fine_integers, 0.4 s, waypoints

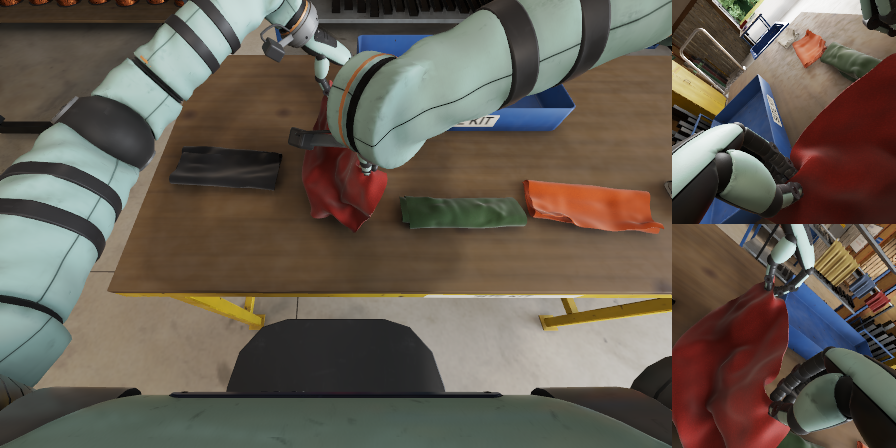R 398 -50 153, -5 4 -100, 95 -31 -6, 0, tips 13 39 103, 17 50 105, 4 51 104. L 587 3 147, -2 0 -100, -18 98 0, 0, tips 13 -33 103, 18 -45 105, 4 -46 104. Base. Head 0 55. Camera 134 0 479, 46 0 -89, 0 -100 0
39796,-4998,15310,-24929,-18122,299,0,1268,3911,10253,1733,5039,10474,356,5128,10414,58654,295,14717,2814,-31127,-18,0,1299,-3341,10304,1789,-4533,10450,359,-4647,10412,0,0,0,0,9593

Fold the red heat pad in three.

39655,-2521,17657,-24713,-18595,148,0,1381,4593,9985,1758,4561,10328,367,4948,10343,58880,3726,17534,3731,-30960,-2,0,1394,-4036,10060,1685,-4036,10311,363,-4556,10378,6,8,0,3,9592
